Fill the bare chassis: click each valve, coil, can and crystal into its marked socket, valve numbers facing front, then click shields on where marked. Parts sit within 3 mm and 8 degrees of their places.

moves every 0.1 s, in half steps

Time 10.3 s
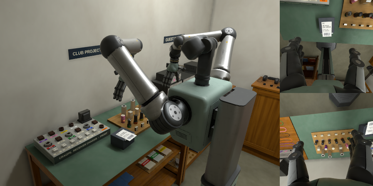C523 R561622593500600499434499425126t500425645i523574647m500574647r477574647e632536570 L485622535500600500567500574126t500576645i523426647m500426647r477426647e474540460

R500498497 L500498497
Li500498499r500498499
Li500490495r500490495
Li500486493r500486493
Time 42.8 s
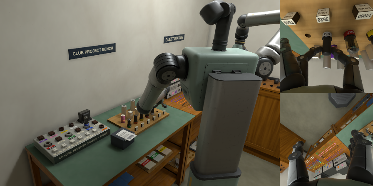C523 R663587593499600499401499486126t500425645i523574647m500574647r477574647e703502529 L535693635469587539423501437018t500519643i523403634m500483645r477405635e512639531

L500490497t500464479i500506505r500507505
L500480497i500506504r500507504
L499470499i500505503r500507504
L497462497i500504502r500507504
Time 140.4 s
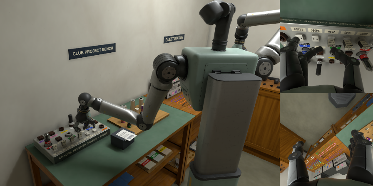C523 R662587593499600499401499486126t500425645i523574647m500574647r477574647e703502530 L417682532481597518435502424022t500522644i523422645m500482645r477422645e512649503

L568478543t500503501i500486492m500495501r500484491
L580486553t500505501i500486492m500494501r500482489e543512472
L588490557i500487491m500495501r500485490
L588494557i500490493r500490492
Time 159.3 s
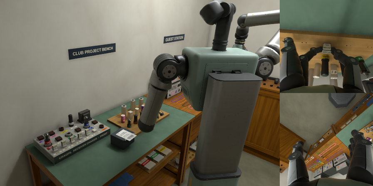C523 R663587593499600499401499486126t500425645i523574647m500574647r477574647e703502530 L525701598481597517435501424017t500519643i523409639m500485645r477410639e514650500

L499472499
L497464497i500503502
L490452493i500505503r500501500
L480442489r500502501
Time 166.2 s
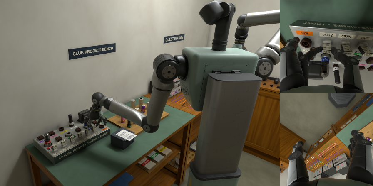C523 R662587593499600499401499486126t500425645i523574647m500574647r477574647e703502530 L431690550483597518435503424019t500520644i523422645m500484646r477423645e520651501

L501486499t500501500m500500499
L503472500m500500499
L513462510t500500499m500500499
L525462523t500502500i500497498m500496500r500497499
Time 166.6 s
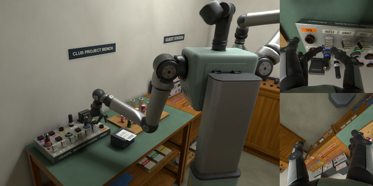C523 R662587593499600499401499486126t500425645i523574647m500574647r477574647e703502530 L433684552483597518435503424021t500522643i523422645m500483645r477423645e519651500

L542470543t500504500i500490495m500494501r500491496
L555478561501500501500t500503501i500486492r500484491e493502484
L566486572t500506501i500482489m500493501r500484490
L572490578503500503500t500507501i500485490m500492501r500485490
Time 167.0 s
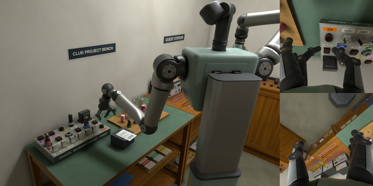C523 R662587593499600499401499486126t500425645i523574647m500574647r477574647e703502530 L446679566482597518435502424032t500526644i523407636m500476646r477407637e517652497

L572494578504500504500i500489492m500493501r500489492
L572494578504500504500i500494495
L576496579506500503500r500496497
L573498579507500504500t500502500
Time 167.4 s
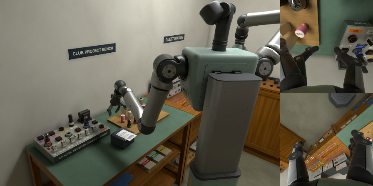C523 R662587593499600499401499486126t500425645i523574647m500574647r477574647e703502530 L461679584478595521436502423042t500530645i523399630m500471647r477398630e514651496

L575498581506500506500i500499499m500499500
L575498581506502506500
L572498581507502504500
L572500581508500506500
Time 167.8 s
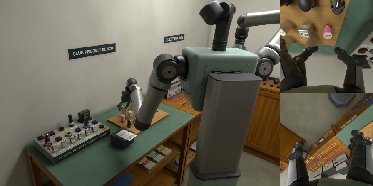C523 R662587593499600499401499486126t500425645i523574647m500574647r477574647e703502530 L477679602473593524435502424044t500532645i523398629m500470647r477398629e508649502

L573498579507500507500
L573498579506500506500
L575498581506500506500
L575500581506500506500
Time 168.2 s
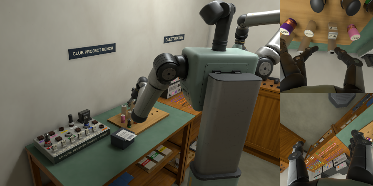C523 R662587593499600499401499486126t500425645i523574647m500574647r477574647e703502529 L493679620468590528436500423044t500532645i523398629m500470647r477398629e504644515

L573500579507502504500
L575500578506502503500
L575502578504500504500
L573504579504500504500
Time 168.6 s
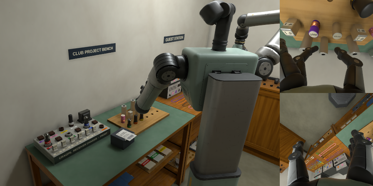C523 R663587593499600499401499486126t500425645i523574647m500574647r477574647e703502529 L509679638464588530436500423044t500532645i523398629m500470647r477398629e509638531

L572506581e568464579
L570508579504502501500e578460575
L565512568
L552518555503500500500
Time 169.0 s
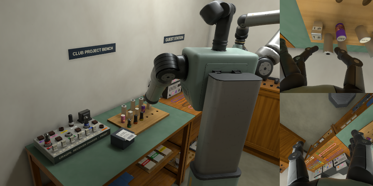C523 R663587593499600499401499486126t500425645i523574647m500574647r477574647e703502529 L524682655463587532435500424044t500532645i523398629m500470647r477398629e524630547

L535524538
L520526520
L506522506
L501514499
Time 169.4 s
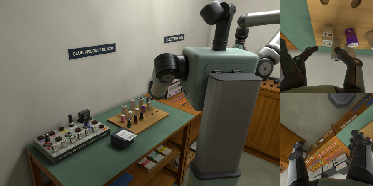C523 R663587593499600499401499486126t500425645i523574647m500574647r477574647e703502529 L528687659463587532436501424044t500532645i523398629m500470647r477398629e532624553

hold
L499500496
L497498497
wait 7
L496498496
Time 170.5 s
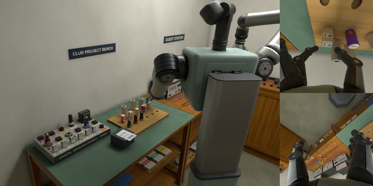C523 R663587593499600499401499486126t500425645i523574647m500574647r477574647e703502529 L528688659463587533435501424044t500532645i523398629m500470647r477398629e532624553

hold
hold
hold
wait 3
L500506494
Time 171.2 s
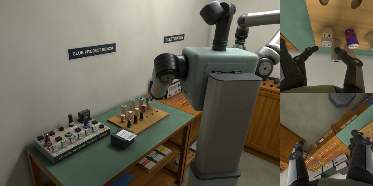C523 R663587593499600499401499486126t500425645i523574647m500574647r477574647e703502529 L528688659463587533435501424044t500532645i523398629m500470647r477398629e532624553

L503514494t500499500m500502500
L501522496t500498500m500504499
L500522497t500489498i500504503m500518495r500502502
L500518497t500498500i500499500m500502500r500500499
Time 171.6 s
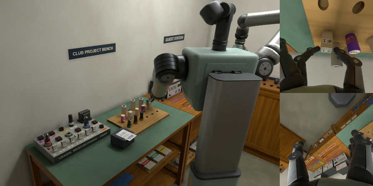C523 R663587593499600499401499486126t500425645i523574647m500574647r477574647e703502529 L529693659463587533436501424031t500527644i523399630m500479645r477398630e534624553

L500510497t500496500m500502501
Lt500494499i500499499m500507499r500499499
Lt500478492i500505504m500533485r500501500
L497498497t500465482i500506505m500549467r500503502
